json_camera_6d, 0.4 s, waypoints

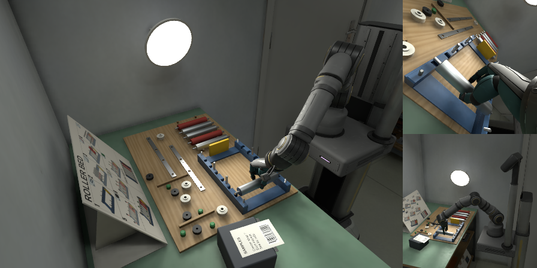R 185 159 812, 6 85 52, -47 -43 77, 13, tips 13 21 104, 13 57 105, 6 37 53. Base. Camera 647, -4 -83 -55
{"arm": {"position": [0.185, 0.159, 0.812], "rotation": [-0.880, 0.288, -0.378, -0.471, -0.432, 0.769], "gripper": 0.013, "thumb": [0.013, 0.021, 0.104], "index": [0.013, 0.057, 0.105], "middle": [0.006, 0.037, 0.053]}, "base": [0.000, 0.000, 0.000]}

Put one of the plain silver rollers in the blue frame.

{"arm": {"position": [0.187, 0.169, 0.818], "rotation": [-0.880, 0.288, -0.378, -0.472, -0.432, 0.769], "gripper": 0.001, "thumb": [0.015, 0.042, 0.097], "index": [0.016, 0.037, 0.098], "middle": [0.006, 0.037, 0.053]}, "base": [0.000, 0.000, 0.001]}
